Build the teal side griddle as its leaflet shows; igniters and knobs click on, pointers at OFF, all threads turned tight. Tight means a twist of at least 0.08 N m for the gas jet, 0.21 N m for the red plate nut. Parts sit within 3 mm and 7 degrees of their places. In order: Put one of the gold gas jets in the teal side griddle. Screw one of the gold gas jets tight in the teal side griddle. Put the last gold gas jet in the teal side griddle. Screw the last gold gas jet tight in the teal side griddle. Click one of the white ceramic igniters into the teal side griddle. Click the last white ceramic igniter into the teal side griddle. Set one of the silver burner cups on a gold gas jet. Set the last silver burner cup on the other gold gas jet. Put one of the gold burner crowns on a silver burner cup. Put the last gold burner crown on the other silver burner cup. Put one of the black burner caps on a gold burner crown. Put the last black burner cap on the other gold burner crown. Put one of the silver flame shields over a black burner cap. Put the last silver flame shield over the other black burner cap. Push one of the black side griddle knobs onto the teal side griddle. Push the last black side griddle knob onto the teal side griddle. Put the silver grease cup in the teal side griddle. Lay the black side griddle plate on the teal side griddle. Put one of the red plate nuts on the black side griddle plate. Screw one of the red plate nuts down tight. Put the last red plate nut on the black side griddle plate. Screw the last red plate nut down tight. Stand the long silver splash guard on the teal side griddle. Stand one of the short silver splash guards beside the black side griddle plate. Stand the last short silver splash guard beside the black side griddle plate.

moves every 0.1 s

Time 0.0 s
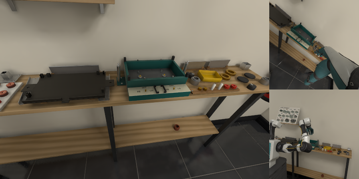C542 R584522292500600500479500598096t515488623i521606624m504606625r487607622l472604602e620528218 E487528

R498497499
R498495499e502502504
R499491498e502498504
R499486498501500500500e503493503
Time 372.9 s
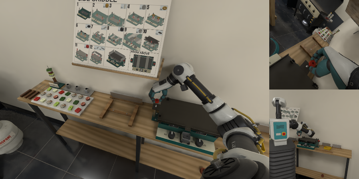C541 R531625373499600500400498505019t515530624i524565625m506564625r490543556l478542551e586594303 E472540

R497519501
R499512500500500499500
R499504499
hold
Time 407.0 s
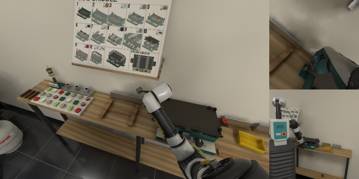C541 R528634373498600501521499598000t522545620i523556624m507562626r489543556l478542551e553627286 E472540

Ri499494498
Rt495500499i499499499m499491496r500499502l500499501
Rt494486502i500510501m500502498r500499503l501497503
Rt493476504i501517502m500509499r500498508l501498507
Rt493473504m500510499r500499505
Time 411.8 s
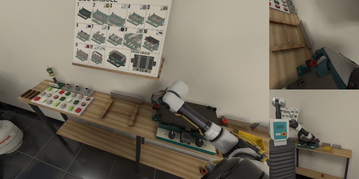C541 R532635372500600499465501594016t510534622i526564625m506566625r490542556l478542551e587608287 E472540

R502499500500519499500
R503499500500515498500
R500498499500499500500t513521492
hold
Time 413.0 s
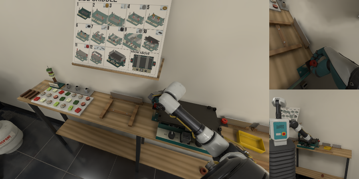C541 R531635371499600499474501597017t513533623i525564625m505566625r489543556l478542551e582613286 E472540

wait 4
Rt507513496i498492497m501492497
Rt501501500i500499500m500499500
Rt500498500i500502500m500502500
Rt500496500i500504500m499504500
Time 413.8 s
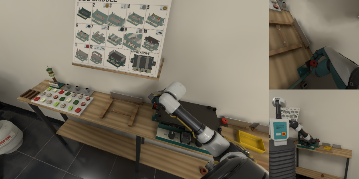C541 R531635371499600498473501596020t513531623i526565625m505568625r489543556l478542551e583612287 E472540

Rt501492500i499507500m500507500r500499502l500499501
Rt501492501i499507500m501507500r500499504l500498504
Ri499504500m502502500l501497504
Ri499501500m501499500r500499506l501499505
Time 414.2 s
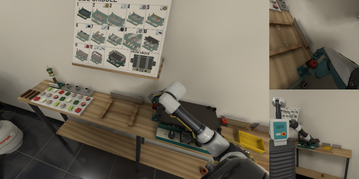C541 R531635371499600498474501596036t514523624i525573625m505575625r490542559l478540554e583612287 E472540

Rt501499500m501498500r500500504
Rr500501503l500500503
Rr500500502
Rl501500502
hold
R498498500r500499501
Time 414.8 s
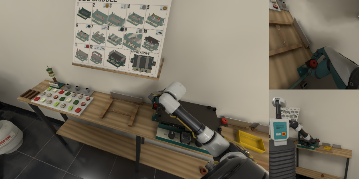C541 R531635371499600498474501596036t515522624i524573625m506573625r490541565l479539559e583612287 E472540

R494491501503503499500
R489484502506505499500r500499501
R479486504510506500500
R470493506513506501500t500502500i500498500m500498500
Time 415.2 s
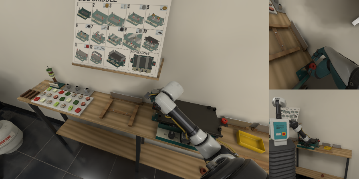C541 R527630373499600506479494598036t515522624i524573625m506573625r490540566l479539559e573619286 E472540

R463500510514508501500t500504500i500495500m500495500
R460502515514510500500t500504500i500495500m500495500
R458504520513511499500t500504500i500495500m500495500
R456505525512512499500t500503500i500495500m500495500
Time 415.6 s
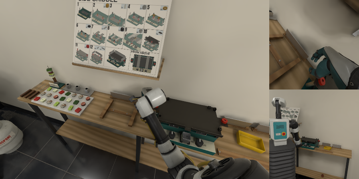C541 R512631380500597524492476597026t515526624i524567625m506567625r490540566l479539559e539632281 E472540

R455506528511512499500t500503500i500496500m500496500
R455506530510512499500t500503500
R457506532510513499500i500498499m500498499
R458507534510513499500t501511497i499494498m500494498r500501498l500500498
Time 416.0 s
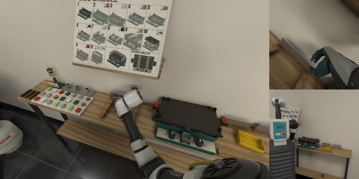C541 R495634393507593537508463593018t515529624i524563625m506563625r490540566l479539559e514629282 E472540

R463509534510513499500t500504499i500498499m500498499r500501500l500499500
R472511535511514500500t501512496i499494499m500495498r500500498l500500499
R482514530510512500500t499495502i500503502m500503502r500500501l500500501
R493518521507508500500t499494502m500504502
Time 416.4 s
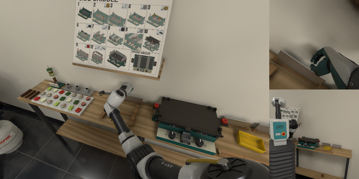C541 R484639407515587547523451584005t516538622i523558624m506559624r490540565l478539559e505621292 E472540

R500517510504505500500
R503509503
R501502500
hold
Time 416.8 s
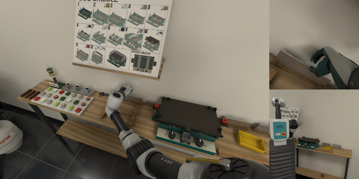C541 R483644410517585549527448581015t515531624i523562626m506561625r490541566l478539559e505619294 E472540

hold
Rm500503500
Rm500503501
Rm500504501
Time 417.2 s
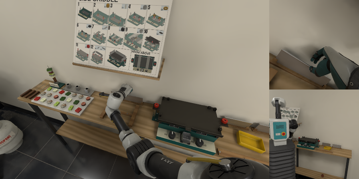C541 R483644410517585549527448581015t515531624i523562626m506561624r490541566l478539559e505619295 E472540

R501499500
R501500500m500505501
R501507499
R501514497499499501500m500505502
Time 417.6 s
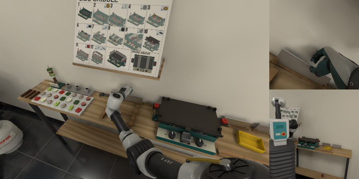C541 R483645410517585549527448581016t515531624i523562626m506562625r490541566l478539559e505619295 E472540

R501518498
R501516499
R501510499
Rm501503501
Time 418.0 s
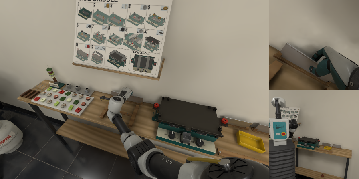C541 R483651409516586549527448581017t515531624i523562626m506563626r490541566l478539559e506620294 E472540

hold
Rt500504500i500494499m500497500
Rm500495500
Rt500504500i500494500m500494500
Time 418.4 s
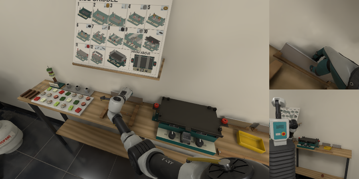C541 R483651409516586549527449582009t515534624i523557625m506560626r490541566l478539559e506620294 E472540

Rt500504500i500496500m500494499
Rt500504500i500495500m500494500
Rt500499500i500499500m500495500
Rt500502500i500499500
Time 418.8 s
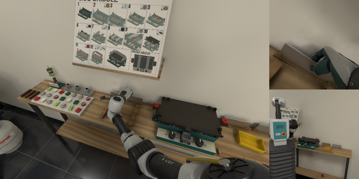C541 R483651409516586549527449582005t515534625i524555626m507553626r490541566l478539559e506620294 E472540

Rt501508497i499496498m500499498
Rt501515495i499493497m499497497r500500497l501500497
Rt502518494i498492497m499494496
Rr500500497
Rr500500497l501501498
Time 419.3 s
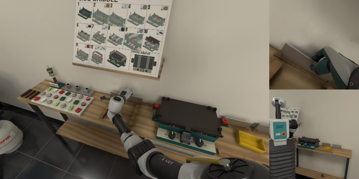C541 R483651409516586548527449582000t515537624i523552625m506552624r490540563l479539557e506620294 E472540

R500497500l501501498
R500491500r500500497l500500498
R500483499l500500498
R499477496m500495498r500501497l500500498
